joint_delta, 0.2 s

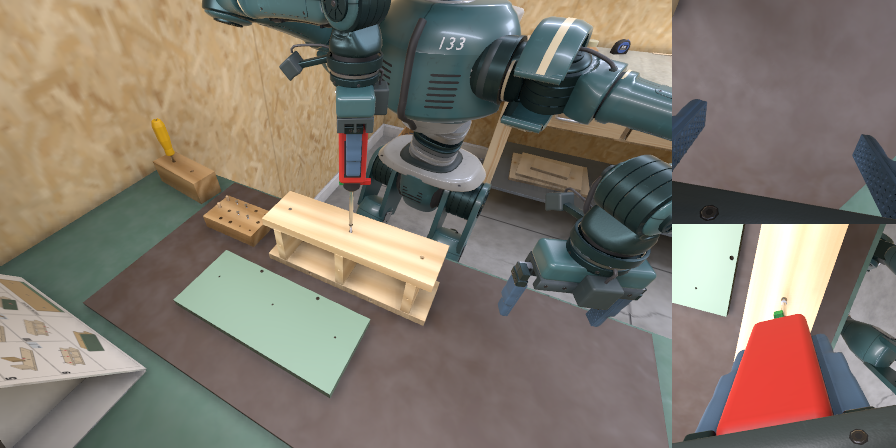R joints 113 8 -89 91 -67 94 136, 382 42 1150, 0 0 -100, -78 -62 0, 42. L joints 74 83 -69 119 -90 95 -114, 360 375 1018, 0 0 -100, -51 86 0, 110. Torso joints 435. Base. Camera 733 299 1429, -55 -46 -70, -63 78 -2

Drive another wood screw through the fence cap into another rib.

R490500491506492490503490 L501497501496501502499501 T499 B500500500
